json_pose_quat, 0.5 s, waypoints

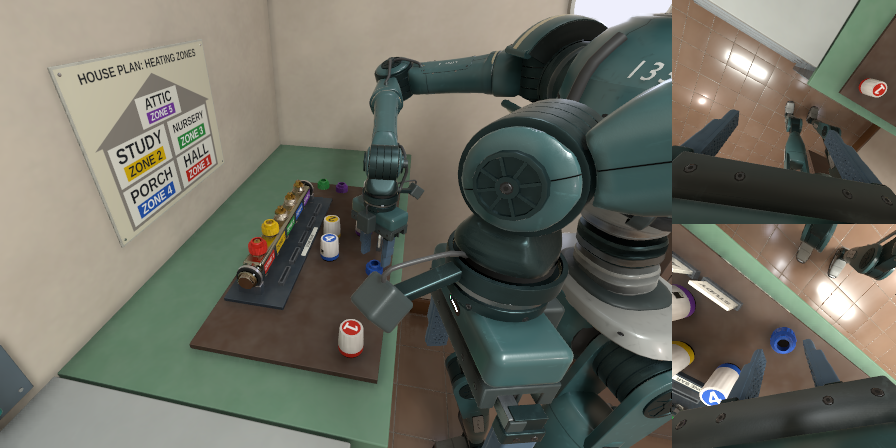R 363 -145 62, 1 0 -100, -58 81 -1, 49. L 370 270 236, 0 0 -100, 0 -100 0, 110. Base. Camera 488 437 520, -6 -84 -54, -100 7 0
{"right": {"position": [0.363, -0.145, 0.062], "rotation": [0.002, -0.306, 0.952, -0.002], "gripper": 0.049}, "left": {"position": [0.370, 0.270, 0.236], "rotation": [0.000, -1.000, 0.000, 0.000], "gripper": 0.110}, "base": [0.000, 0.000, 0.000]}

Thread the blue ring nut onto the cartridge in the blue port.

{"right": {"position": [0.363, -0.146, 0.029]}}
